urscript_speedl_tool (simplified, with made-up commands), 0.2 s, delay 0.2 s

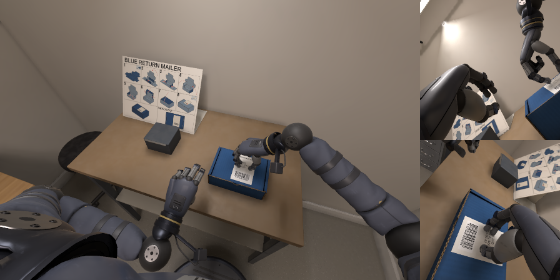R 127 521 333, 0 100 0, -88 0 48, 26, tips 15 27 125, 24 67 125, 6 67 125, -9 41 66, -21 39 59. L -37 467 264, 24 45 86, -29 88 -38, 16, tips 15 -31 124, 23 -62 125, 6 -62 125, -10 -40 66, -22 -39 60. Base. Head 17 49. Camera 613, 0 75 66, 100 0 0

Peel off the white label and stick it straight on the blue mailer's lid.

right: speedl(in_tool([0.001, 0.000, 0.022, 0.00, 0.00, 0.00]), a=5)
right: rq_move(184)
right: set_thumb([0.001, -0.006, 0.000])
right: set_index([0.000, 0.000, 0.000])
right: set_middle([0.000, 0.000, 0.000])
right: set_ring([0.000, 0.000, 0.000])
right: set_little([0.000, 0.000, 0.000])
left: speedl(in_tool([-0.002, -0.001, 0.001, 0.00, 0.00, 0.00]), a=5)
left: rq_move(212)
left: set_thumb([0.000, 0.000, 0.000])
left: set_index([0.000, 0.000, 0.000])
left: set_middle([0.000, 0.000, 0.000])
left: set_ring([0.000, 0.000, 0.000])
left: set_little([0.000, 0.000, 0.000])
set_base([0.000, 0.000, 0.00])
set_head([0.00, 0.00])
